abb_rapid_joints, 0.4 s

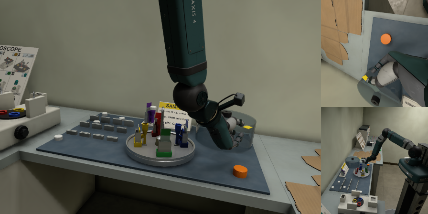R joints 59 68 96 -36 170, 400 -575 96, 61 -80 -2, -12 -6 -99, 7, tips 15 31 125, 16 62 125, 6 44 74. Torso joints 827. Base. Camera -186 -270 313, 96 -12 -26, -10 -99 7
MoveAbsJ [58.6,68.0,96.2,-36.3,170.2], vmax, fine, tool0;
g_MoveTo 6.9;
Set_thumb [15.1,31.2,124.6];
Set_index [15.7,62.5,125.1];
Set_middle [6.2,43.6,74.3];
Set_torso [827.3];
Set_base [0.0,0.0,0.0];

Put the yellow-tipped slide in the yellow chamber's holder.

MoveAbsJ [58.6,68.5,94.4,-35.0,170.1], vmax, fine, tool0;
g_MoveTo 7.1;
Set_thumb [15.1,31.1,124.7];
Set_index [15.5,63.0,125.2];
Set_middle [5.8,43.5,74.2];
Set_base [-0.1,0.0,0.0];
